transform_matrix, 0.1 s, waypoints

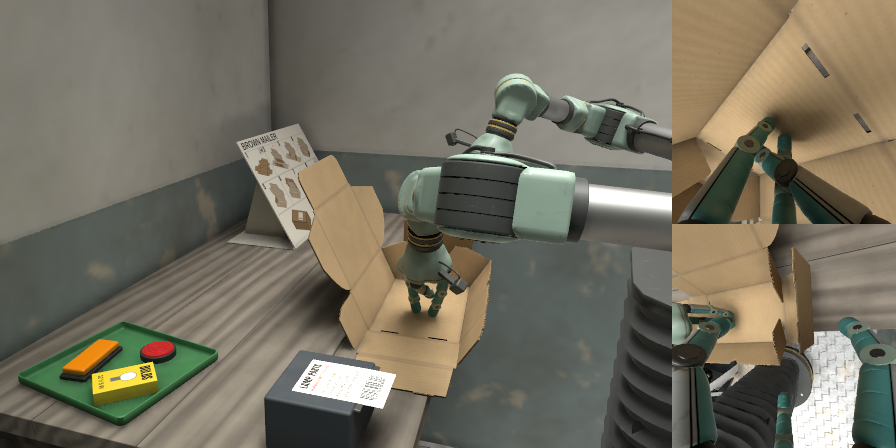R 522 -222 991, 25 30 -92, -42 -82 -38, 132, tips 0 -74 147, 65 37 148, -64 37 147. L 545 4 844, 7 -29 -95, 8 96 -28, 30, tips 0 -33 130, 13 -13 156, -15 -8 155. Base. Camera 277 908 1286, 42 -86 -29, -90 -44 0
right matrix: 0.871 -0.423 0.251 0.522 -0.485 -0.822 0.298 -0.222 0.080 -0.381 -0.921 0.991; gripper: 0.132; thumb: 0.000 -0.074 0.147; index: 0.065 0.037 0.148; middle: -0.064 0.037 0.147
left matrix: -0.994 0.079 0.070 0.545 0.056 0.956 -0.289 0.004 -0.090 -0.284 -0.955 0.844; gripper: 0.030; thumb: 0.000 -0.033 0.130; index: 0.013 -0.013 0.156; middle: -0.015 -0.008 0.155
base: 0.000 0.000 0.000

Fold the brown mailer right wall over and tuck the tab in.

right matrix: 0.668 -0.685 0.290 0.482 -0.735 -0.548 0.399 -0.290 -0.115 -0.480 -0.870 0.941; gripper: 0.113; thumb: 0.000 -0.065 0.147; index: 0.056 0.032 0.146; middle: -0.056 0.032 0.146
left matrix: -0.995 0.073 0.072 0.544 0.051 0.962 -0.269 0.004 -0.089 -0.264 -0.961 0.827; gripper: 0.036; thumb: 0.000 -0.033 0.131; index: 0.026 -0.008 0.157
